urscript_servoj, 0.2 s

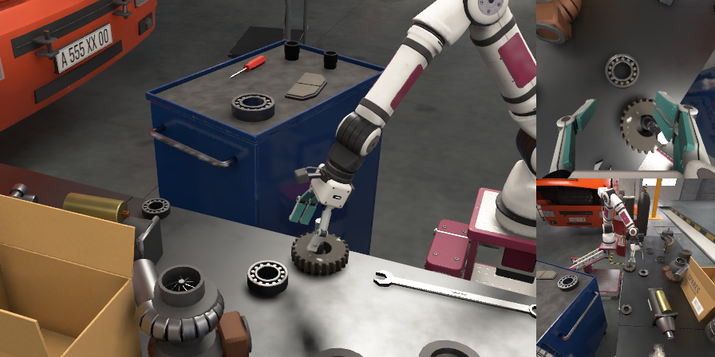R joints 70 28 25 113 -42 23 -140, 631 -441 121, 20 -33 -92, -81 -58 4, 89. Torso joints 385. Camera 1701 -76 924, -79 -34 -51, -39 92 0
servoj([1.2277, 0.4952, 0.4373, 1.9723, -0.7295, 0.4048, -2.4482])
rq_move(66)
set_torso([0.385])

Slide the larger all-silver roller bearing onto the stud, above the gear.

servoj([1.0487, 0.4840, 0.2187, 2.0183, -0.8984, 0.2281, -2.2197])
rq_move(57)
